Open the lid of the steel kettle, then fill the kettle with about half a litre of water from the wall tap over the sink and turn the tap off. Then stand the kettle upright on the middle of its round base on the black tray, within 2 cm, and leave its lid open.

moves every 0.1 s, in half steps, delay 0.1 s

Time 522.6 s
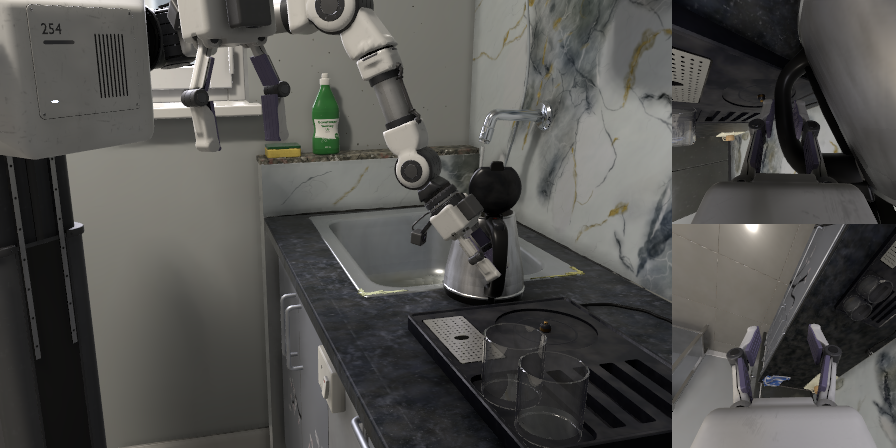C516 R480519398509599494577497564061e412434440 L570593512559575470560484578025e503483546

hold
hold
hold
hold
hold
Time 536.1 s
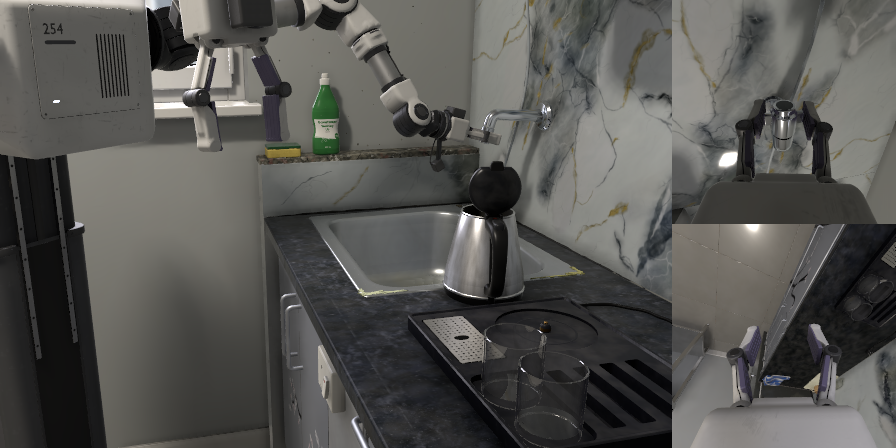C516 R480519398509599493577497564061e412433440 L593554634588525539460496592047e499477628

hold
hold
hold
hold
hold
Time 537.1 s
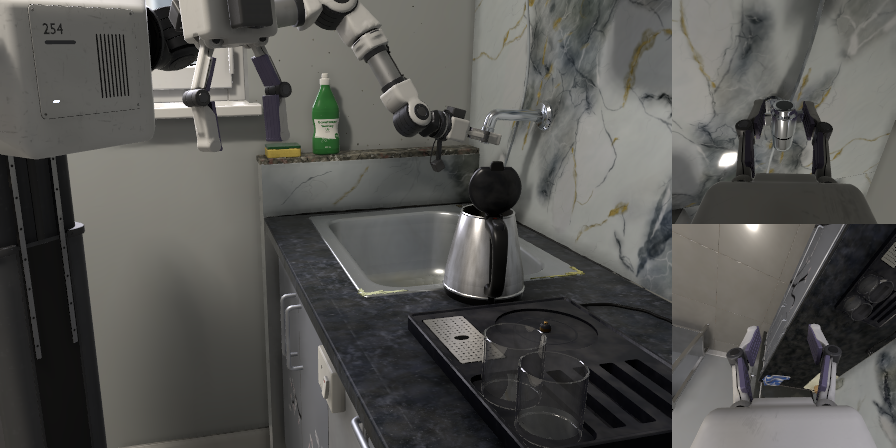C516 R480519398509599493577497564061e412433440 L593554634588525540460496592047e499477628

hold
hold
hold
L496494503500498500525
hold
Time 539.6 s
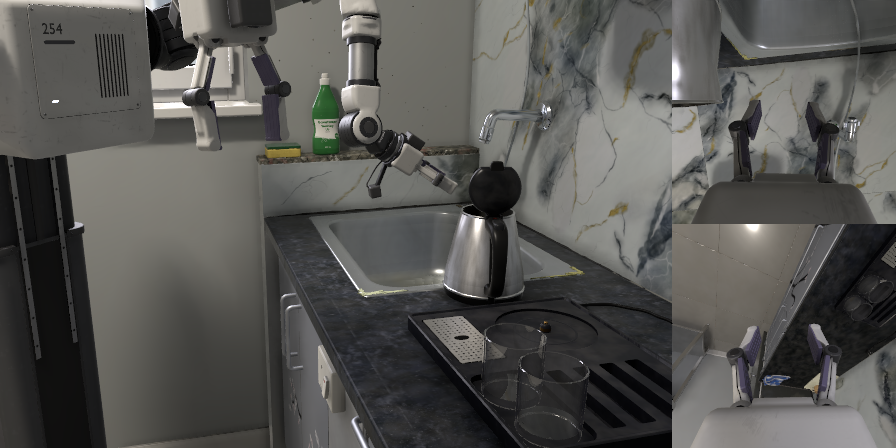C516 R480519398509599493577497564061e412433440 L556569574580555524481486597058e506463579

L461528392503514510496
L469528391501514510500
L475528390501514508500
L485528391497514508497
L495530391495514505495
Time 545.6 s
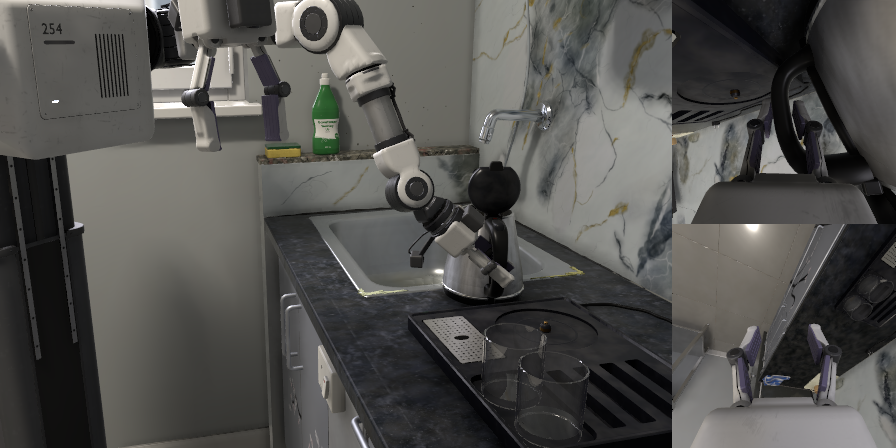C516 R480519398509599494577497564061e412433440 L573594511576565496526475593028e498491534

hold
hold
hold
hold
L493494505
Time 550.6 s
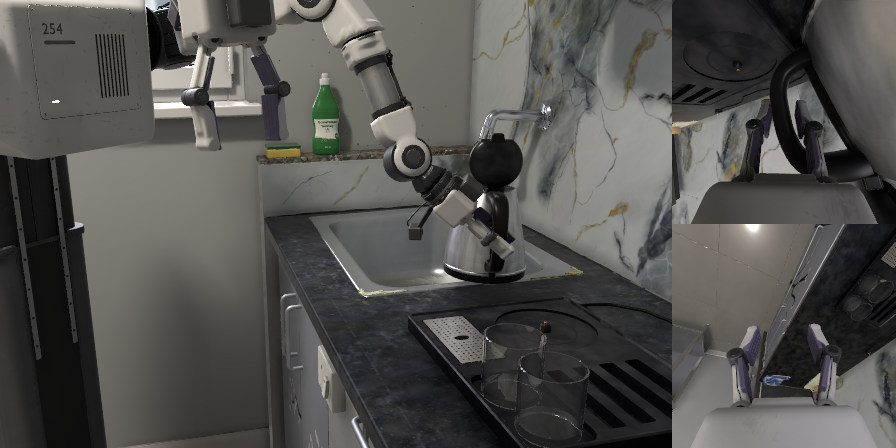C516 R480519398509599494577497564061e412433440 L572581508576565492529477593030e496477534

L483492476508524499500
L485490476508524497500
L483490476508524497500
L485490476508524497500
L485490474508526497500
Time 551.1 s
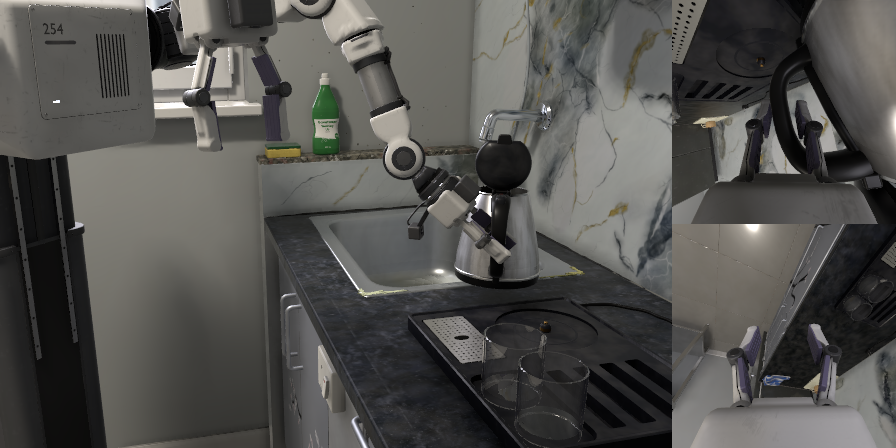C516 R480519398509599494577497564061e412433440 L570580501573564477547478585030e496476535

L485490476509524495500
L485490476509524495500
L485490476509524495500
L487490474509524495500
L487490474507526493500
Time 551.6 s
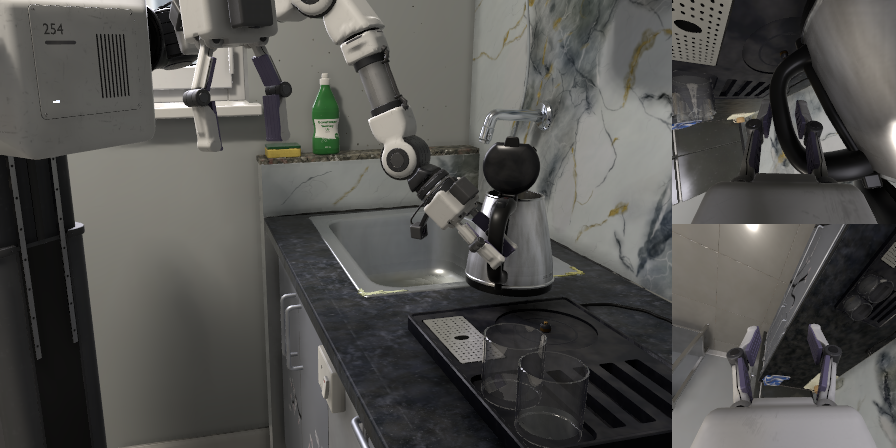C516 R480519398509599494577497564061e412433440 L567580493566565462564478574030e496476535

L487490474507526493500
L487490474507524493500
L487490474507524493500
L487490474507524493500
L487488474507524493500
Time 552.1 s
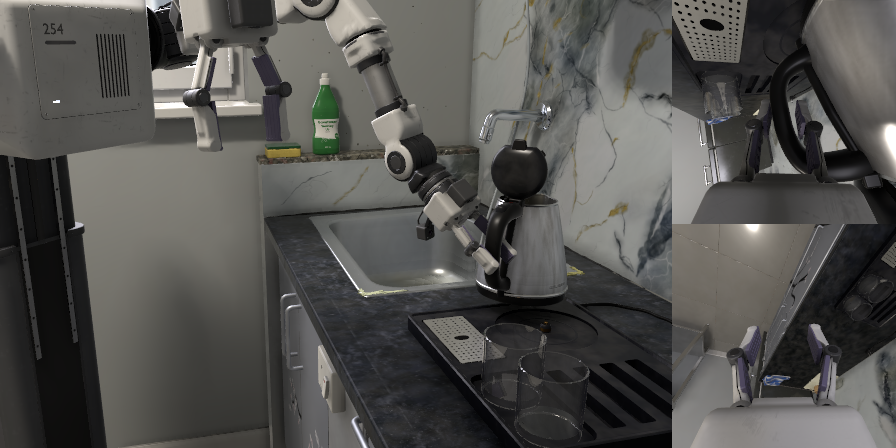C516 R480519398509599494577497564061e412433440 L564580486557564449578477558030e496477536

L489488474507524493500
L489488474505524493500
L489488474505524493500
L489490474505524491500
L491490477503522490500
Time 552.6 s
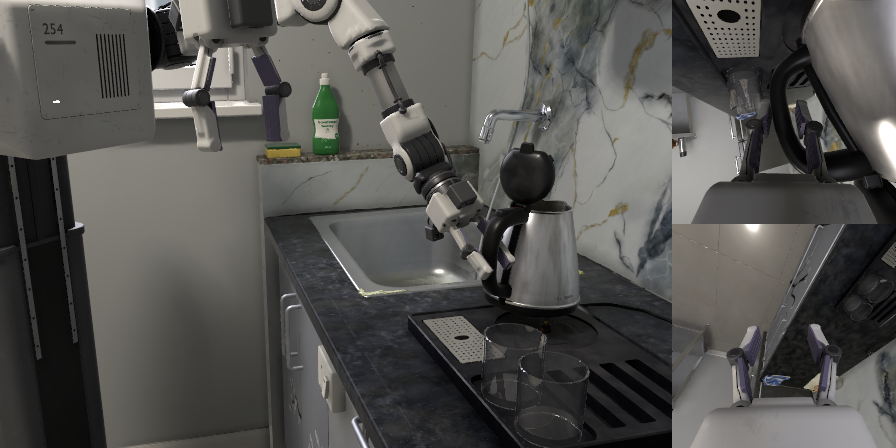C516 R480519398509599494577497564061e412433440 L561580479545565438589478541030e497479536

L492490481503518490500
L494488485503514490500
L495488487505512491500
L495488489505510491500
L495490493505506493500
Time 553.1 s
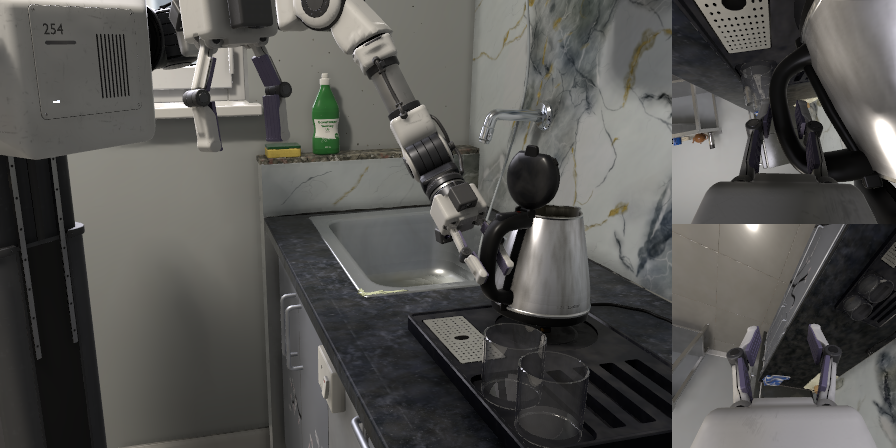C516 R480519398509599494577497564061e412433440 L559580474535564432594477527030e498481536

L496490498503504492500
L498490502505502489500
L500490504506500487500
L498490502
L496492502505500491500
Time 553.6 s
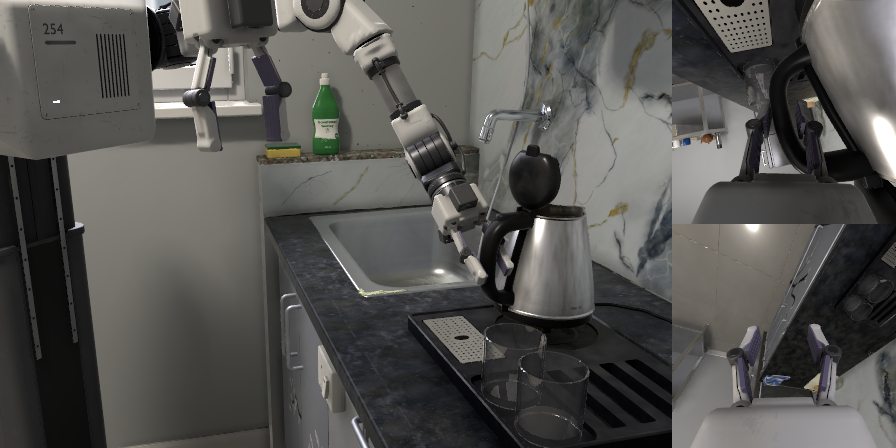C516 R480519398509599494577497564061e412433440 L559579473534564431594475523030e497482536

L498490502
R496498502
L500490502503500490500
hold
hold
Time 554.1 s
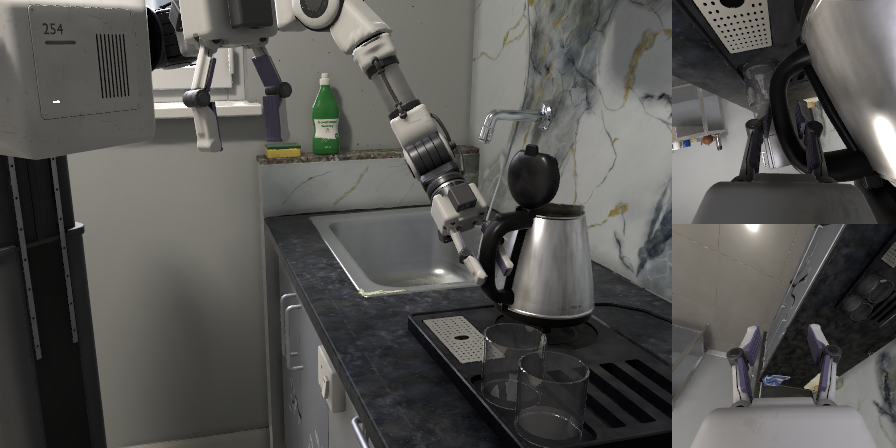C516 R480519398509599494577497564061e412433440 L559580473535564432594474523030e497482536

hold
hold
hold
L498490502505500491500
hold
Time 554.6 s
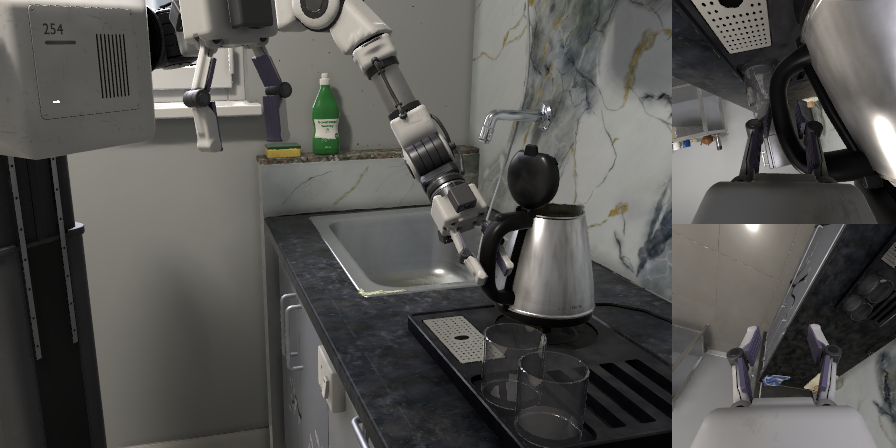C516 R480519398509599494577497564061e412433440 L559580473535564432594474523030e497482536

hold
hold
hold
hold
hold
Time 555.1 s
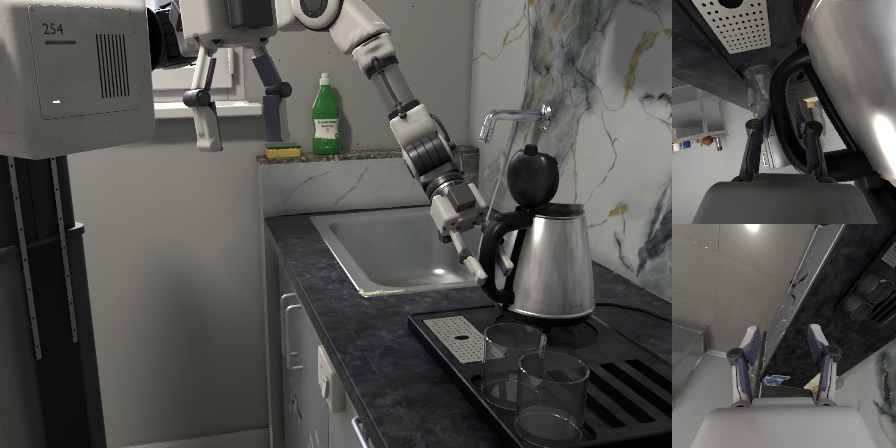C516 R480519398509599494577497564061e412433440 L558580472535564432594474523030e497481535

hold
hold
hold
hold
hold
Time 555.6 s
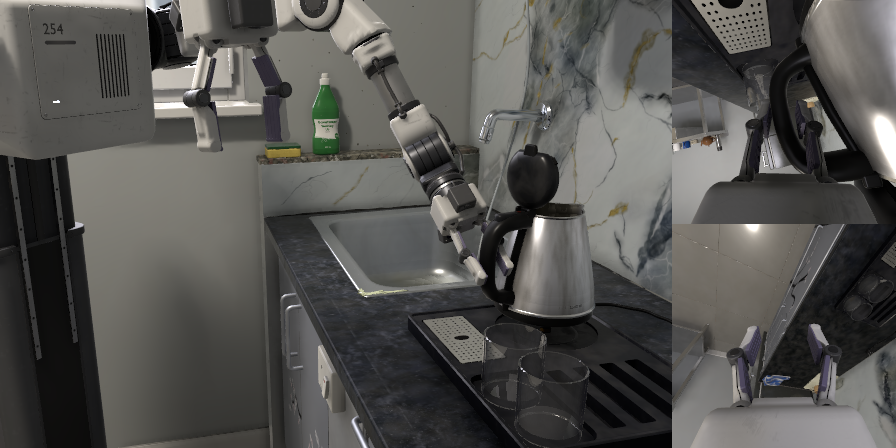C516 R480519398509599494577497564061e412433440 L558580473535564432594474523030e497481535

hold
hold
hold
hold
hold
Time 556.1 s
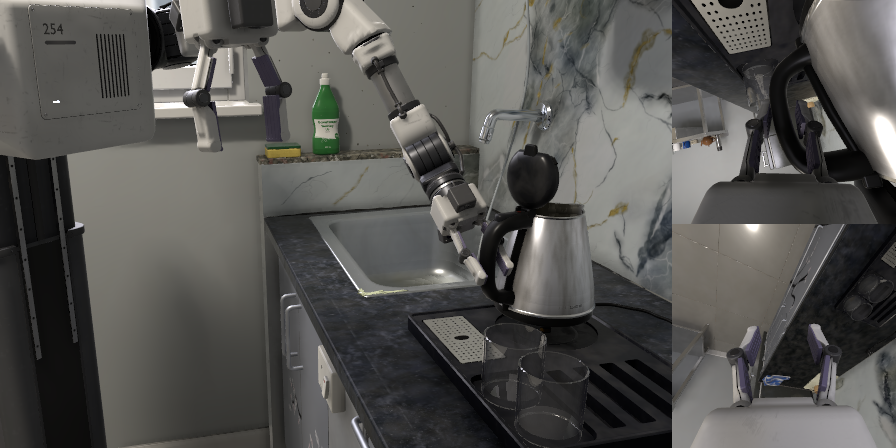C516 R480519398509599494577497564061e412433440 L559580473535564432594474523030e497481535

hold
hold
hold
hold
hold
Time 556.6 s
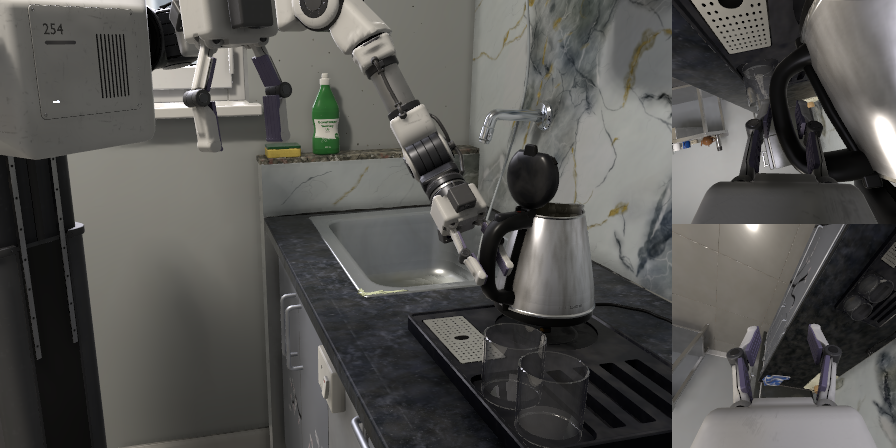C516 R480519398509599494577497564061e412433440 L559580473535564432594474523030e497481535

hold
hold
hold
L500496502
L502504500505500491500
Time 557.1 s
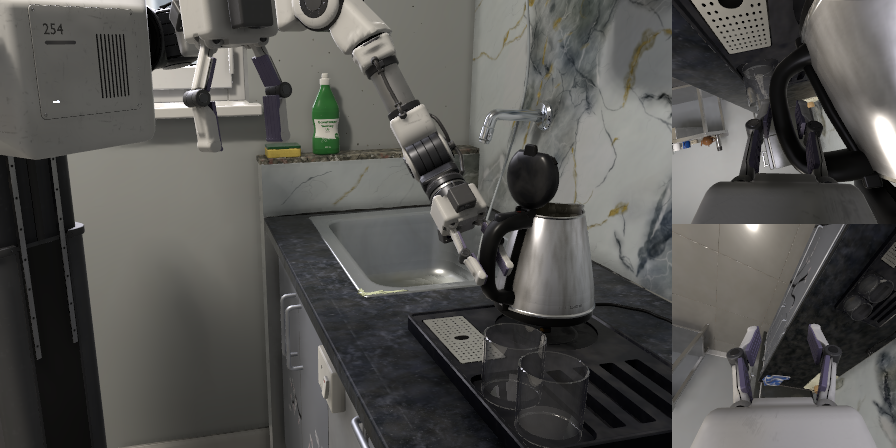C516 R480519398509599494577497564061e412433440 L558580473535564432594474523030e497481535

L504516498507500489500
L506522497509500489500
L504522498507500489500
L502518502505500491500
L498516502503500494500
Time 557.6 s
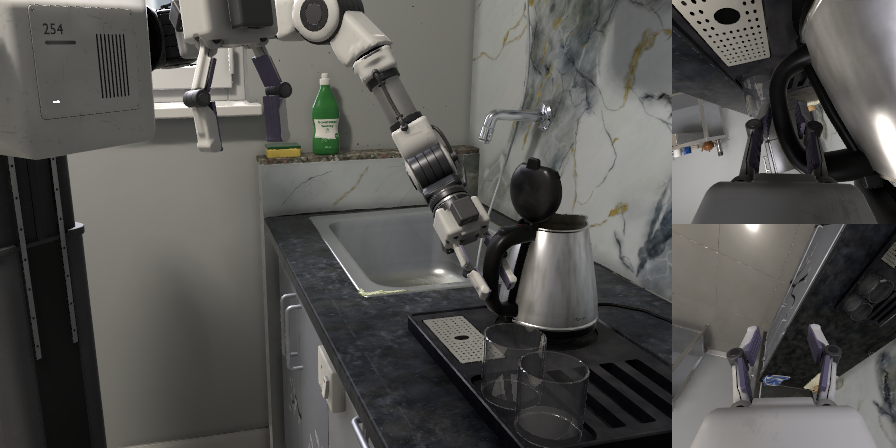C516 R480519398509599494577497564061e412433440 L560586472536566434593471522030e497487534

L498514504500500498500
L500504502
L498498504
hold
L498492502505500495500
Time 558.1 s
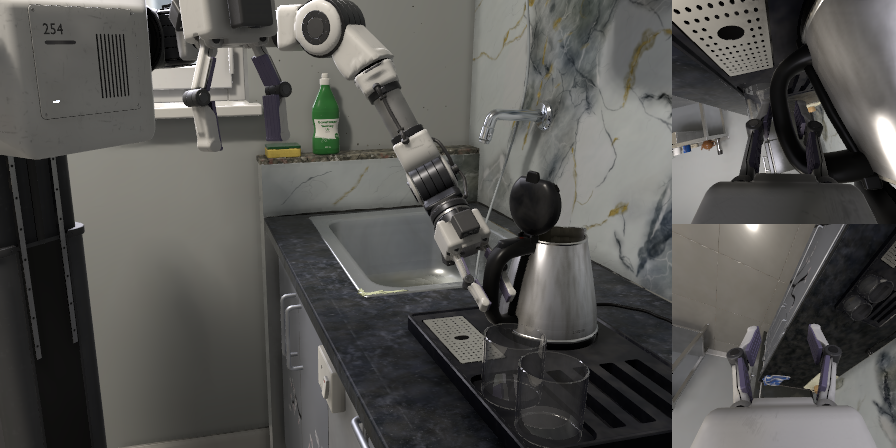C516 R480519398509599494577497564061e412433440 L560590472535565432594473523030e498492535

hold
L498492502
hold
hold
hold
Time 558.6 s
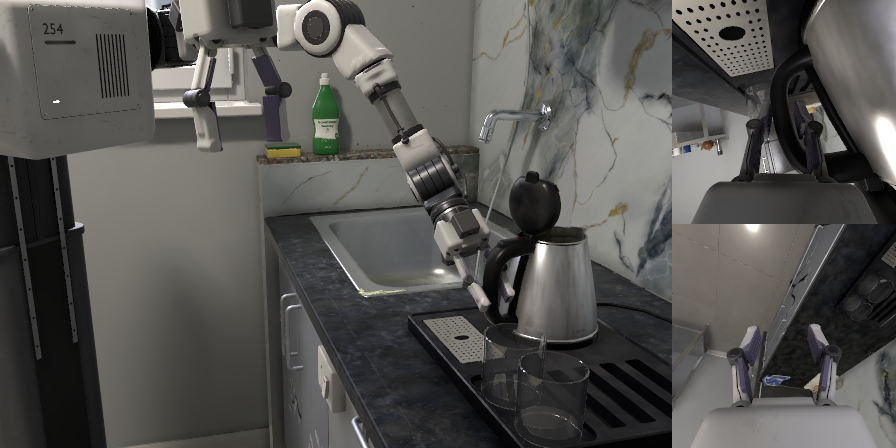C516 R480519398509599494577497564061e412433440 L560590472534566433594474523029e498492535

hold
hold
hold
hold
hold
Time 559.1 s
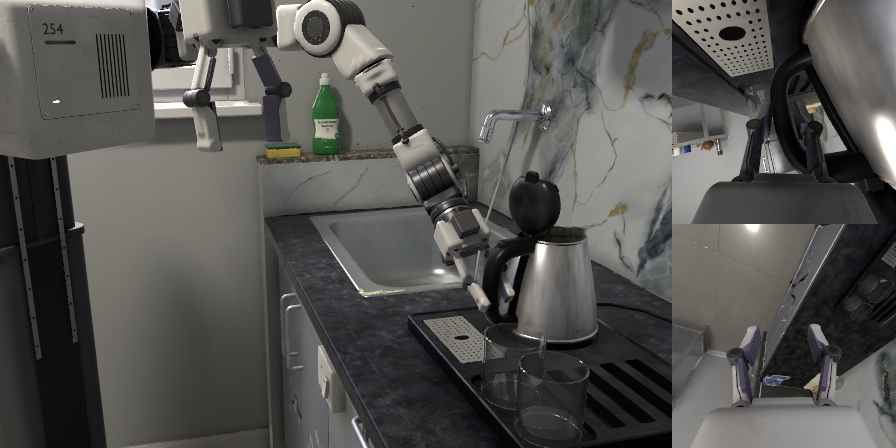C516 R480519398509599494577497564061e412433440 L560590472534566433594474523029e498492535

hold
hold
hold
hold
hold
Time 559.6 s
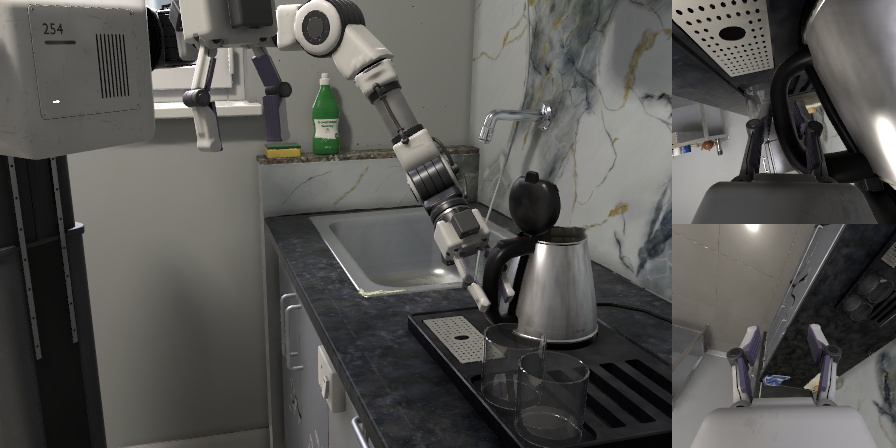C516 R480519398509599494577497564061e412433440 L560590472534566433594474523029e498492535

hold
hold
hold
hold
hold
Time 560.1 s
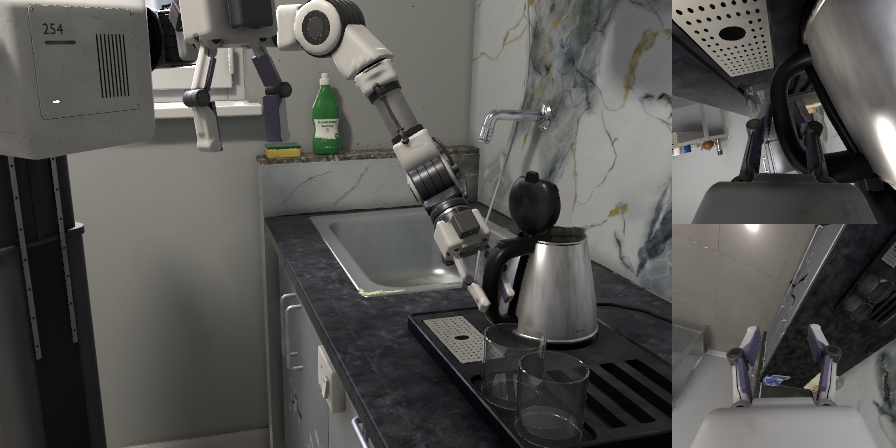C516 R480519398509599494577497564061e412433440 L560590472534566433594474523029e498492535

hold
hold
hold
hold
hold
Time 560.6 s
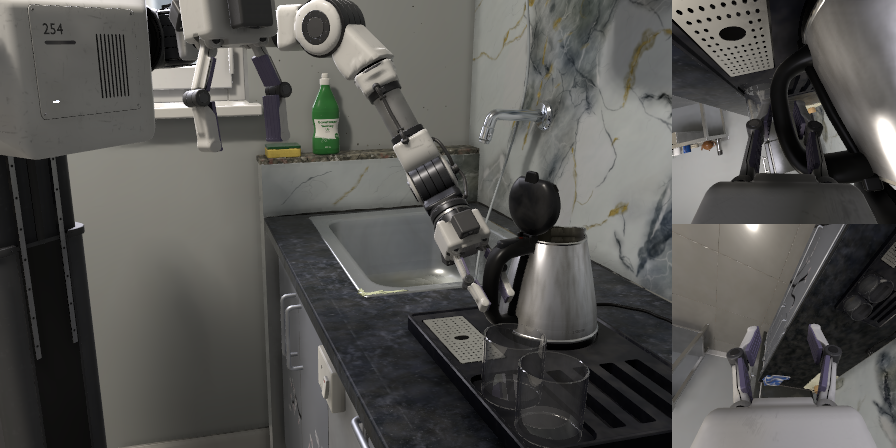C516 R480519398509599494577497564061e412433440 L560590472534566433594474523029e498492535

hold
hold
hold
hold
hold
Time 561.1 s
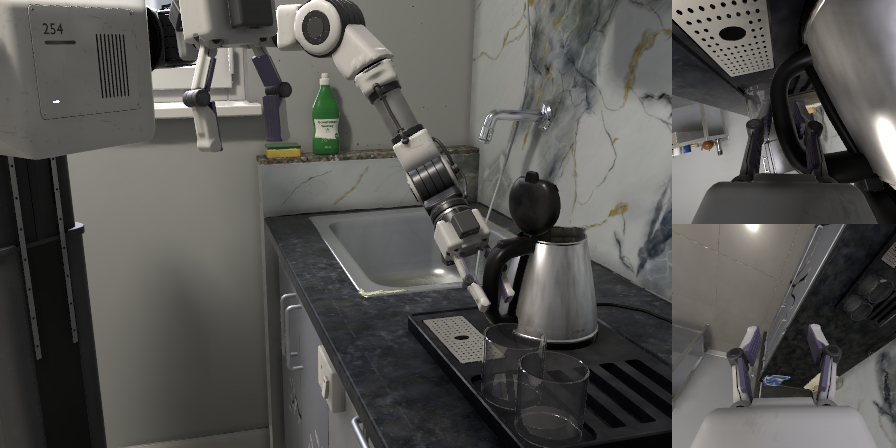C516 R480519398509599494577497564061e412433440 L560590472534566433594474523029e498492535

hold
hold
hold
hold
L498492502503500492516
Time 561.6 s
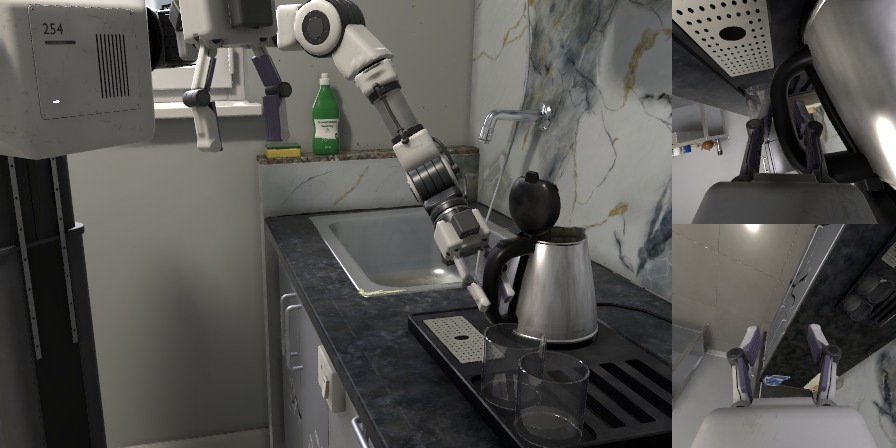C516 R480519398509599494577497564061e412433440 L560590472534566433594474523029e498492535

L500496500500500500500
hold
hold
hold
L496500503498496502500
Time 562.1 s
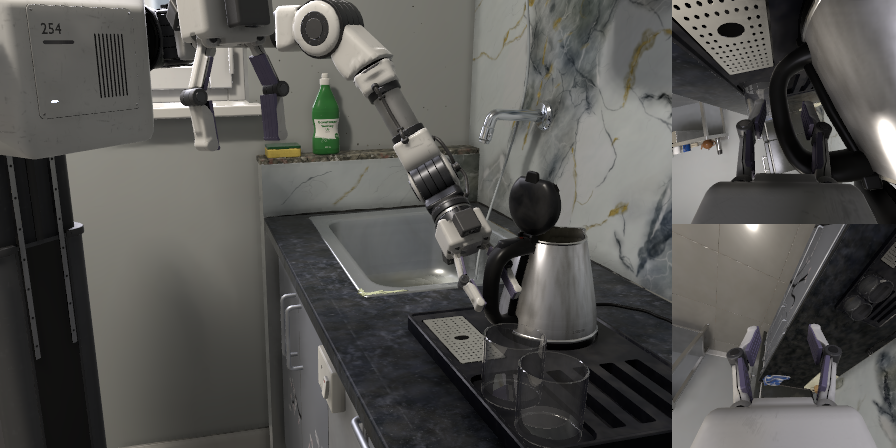C516 R480519398509599494577497564061e412433440 L560589471534566433594475523046e498493535

L493498505495492505500
L493494507492486513500
L491492509489480521500
L488486517489480521500
L482474528492484517503
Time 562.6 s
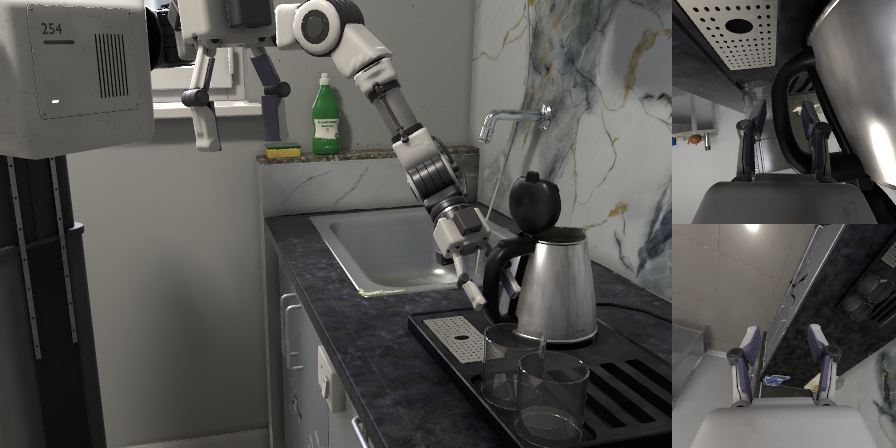C516 R480519398509599494577497564061e412433440 L560589472535565433593484532046e498492535

L475456543495490511500
L469438553497496506511
L469424557
L469414553500500500509
L472408549
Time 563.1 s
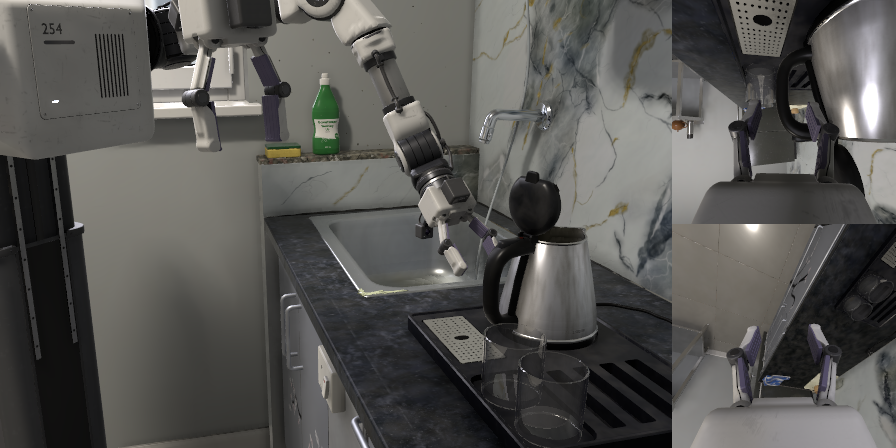C516 R480519398509599494577497564061e412433440 L555578482535565433591493541058e499475540

L472408545500502500504
L477420538
L482440528
L488466517
L493486507
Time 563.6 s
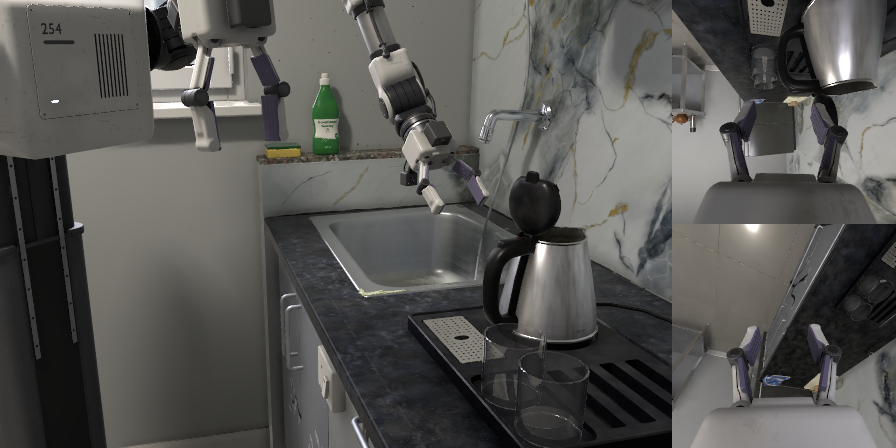C516 R480519398509599494577497564061e412433440 L549557493535565433591493541071e495454551

hold
hold
hold
hold
hold
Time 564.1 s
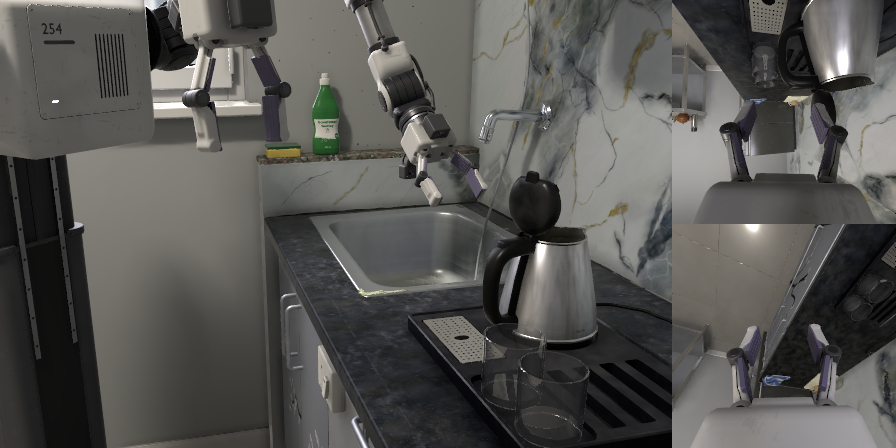C516 R480519398509599494577497564061e412433440 L549556493535565433591493540071e495452552

L498498500
hold
L498500500
hold
hold
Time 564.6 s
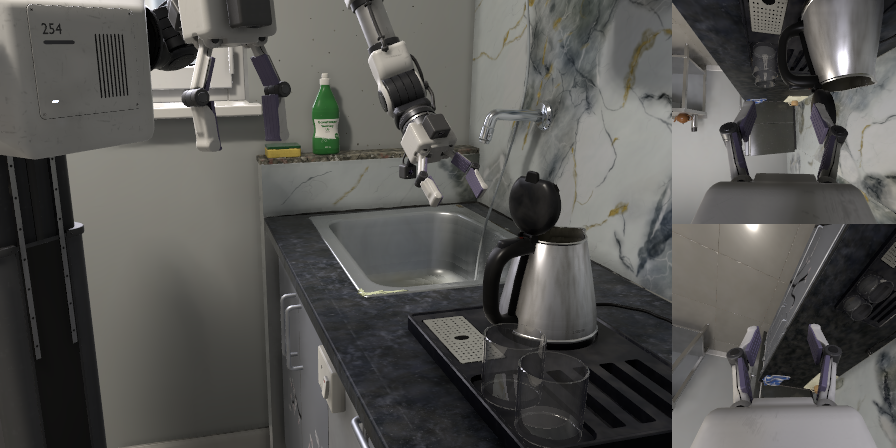C516 R480519398509599494577497564061e412433440 L549556493534565433591493540071e495453552

hold
hold
hold
hold
hold
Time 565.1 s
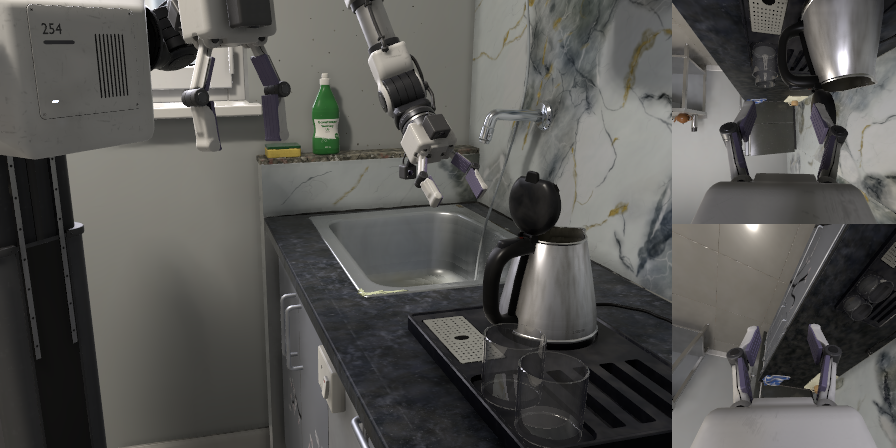C516 R480519398509599494577497564061e412433440 L549556493534565433591493540071e495453552

hold
hold
hold
hold
hold
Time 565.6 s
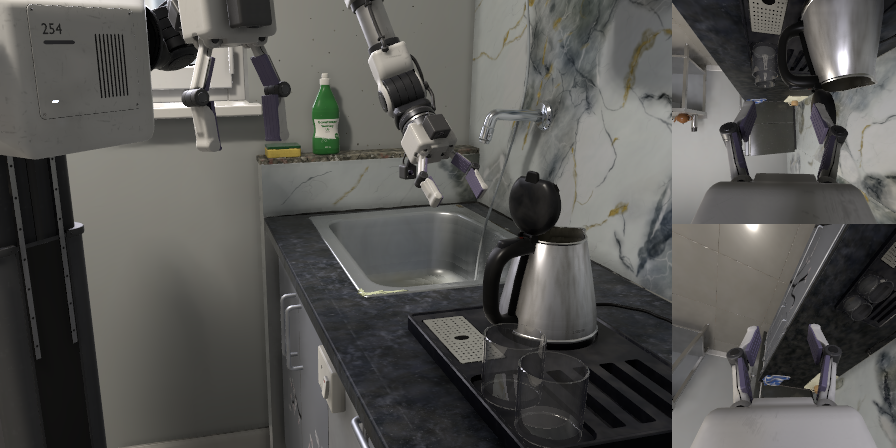C516 R480519398509599494577497564061e412433440 L549556493534565433591493540071e495453552

hold
hold
hold
hold
hold
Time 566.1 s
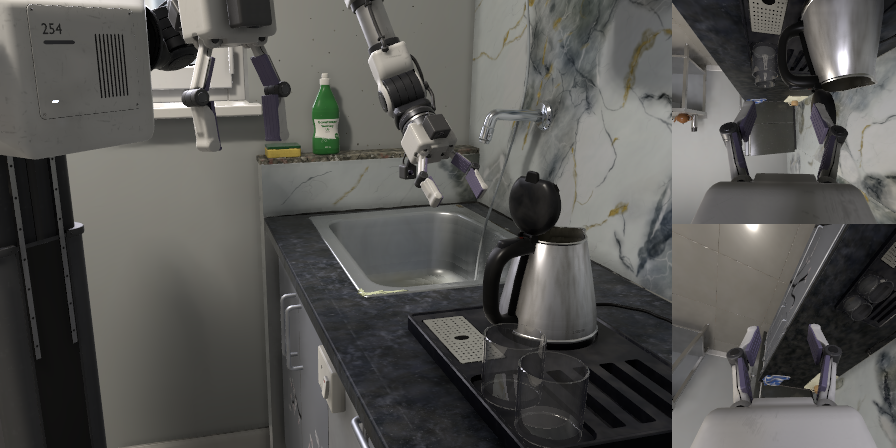C516 R480519398509599494577497564061e412433440 L549556493534565433591493540071e495453552

hold
hold
hold
hold
hold
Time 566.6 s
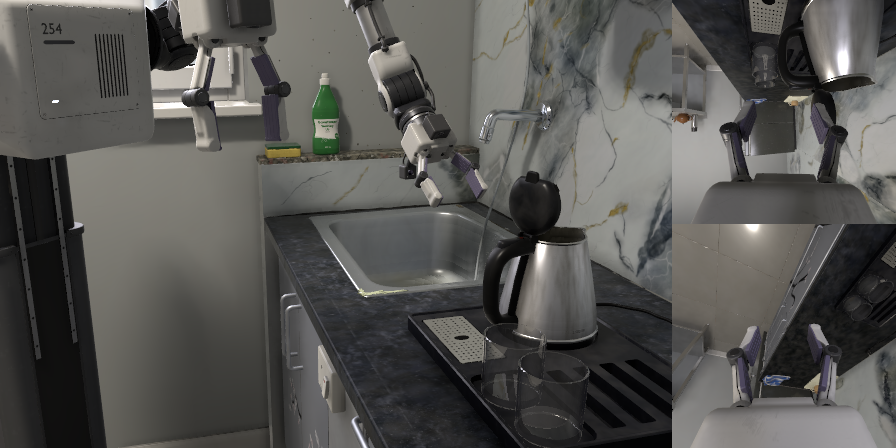C516 R480519398509599494577497564061e412433440 L549556493534565433591493540071e495453552

hold
hold
hold
hold
hold
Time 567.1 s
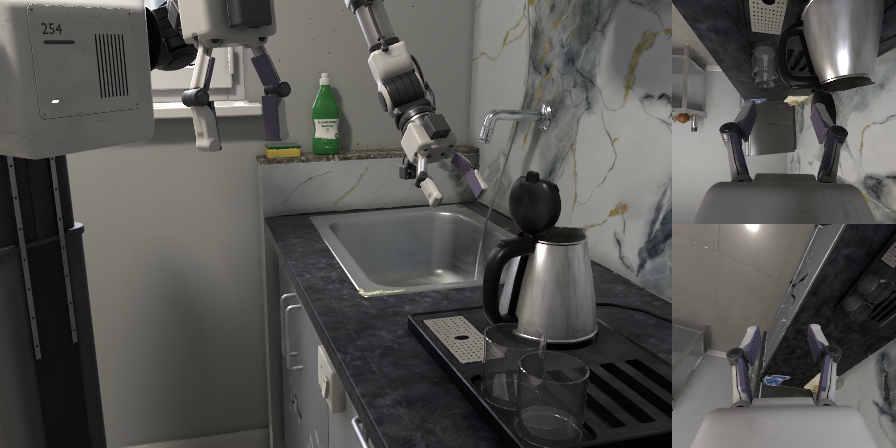C516 R480519398509599494577497564061e412433440 L549556493534565433591493540071e495453552

hold
hold
hold
hold
hold
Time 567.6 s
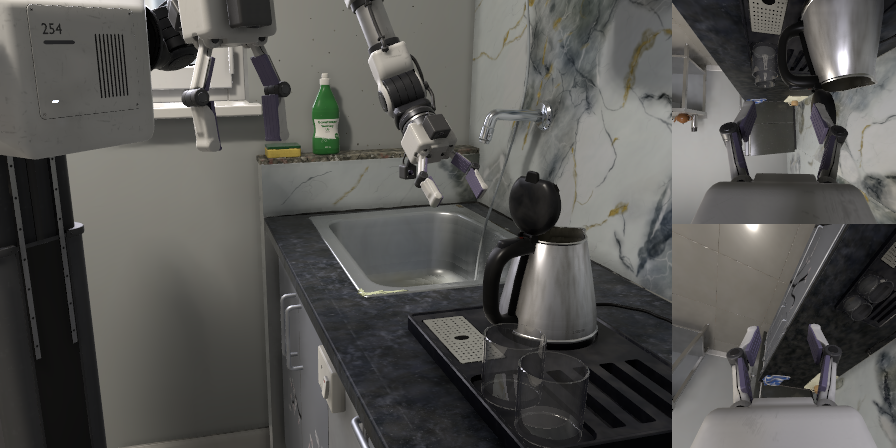C516 R480519398509599494577497564061e412433440 L549556493534565433591493540071e495453552

hold
hold
hold
hold
hold
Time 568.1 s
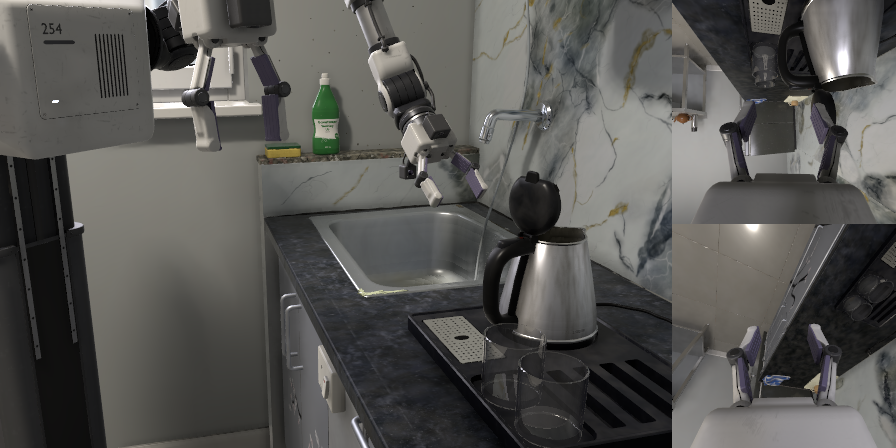C516 R480519398509599494577497564061e412433440 L549556493534565433591493540071e495453552

done
